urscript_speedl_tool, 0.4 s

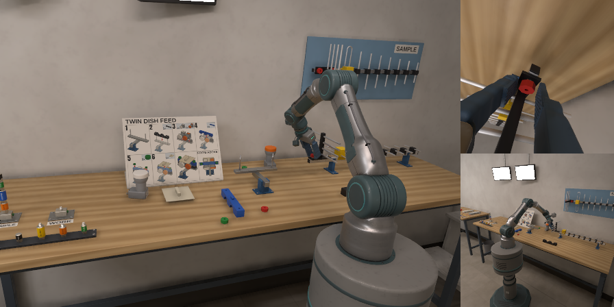R 424 533 1600, 46 84 29, -53 -1 85, 36. Base. Camera 631, 2 33 94, 100 -5 0

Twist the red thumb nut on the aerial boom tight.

speedl(in_tool([0.015, -0.023, -0.015, -0.68, -0.02, -1.10]), a=5)
rq_move(193)
set_base([0.000, -0.001, -0.001])
